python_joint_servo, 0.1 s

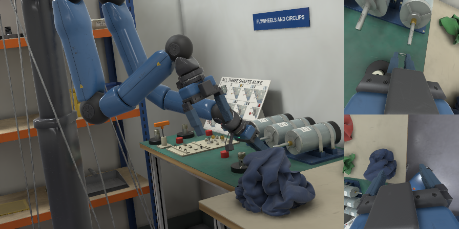R joints 12 0 125 0 -105 33, 466 -298 294, 34 -7 -94, -67 -72 -19, 94. L joints -16 9 66 -42 -53 77, 580 192 83, 56 39 -73, 64 -77 8, 20. Torso joints 831. Camera 595 -1547 562, -19 97 -18, 98 17 -11
right.servo_j([0.209, -0.002, 2.185, -0.001, -1.829, 0.573])
right.gripper.move(0.094)
left.servo_j([-0.287, 0.156, 1.158, -0.734, -0.926, 1.350])
left.gripper.move(0.020)
torso.move(0.831)

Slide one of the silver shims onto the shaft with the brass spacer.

right.servo_j([0.208, -0.004, 2.188, -0.001, -1.830, 0.574])
left.servo_j([-0.288, 0.215, 1.048, -0.793, -0.884, 1.312])
left.gripper.move(0.016)
